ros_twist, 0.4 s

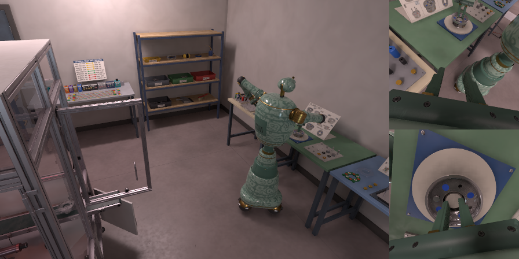R 432 42 926, 0 0 -100, 85 53 0, 19. L 184 463 1078, 38 -66 -65, -86 -51 0, 40. Base. Camera -1528 -1557 2198, 35 80 -49, 92 -40 0

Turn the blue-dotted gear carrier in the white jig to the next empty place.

right_twist: {linear: {x: 0.003, y: -0.007, z: -0.038}, angular: {x: 0.00, y: 0.00, z: 0.00}}
right_gripper: {position: 0.019}
left_twist: {linear: {x: 0.000, y: 0.000, z: 0.000}, angular: {x: 0.00, y: 0.00, z: 0.00}}
left_gripper: {position: 0.040}
cmd_vel: {linear: {x: 0.000, y: 0.000}, angular: {z: 0.000}}
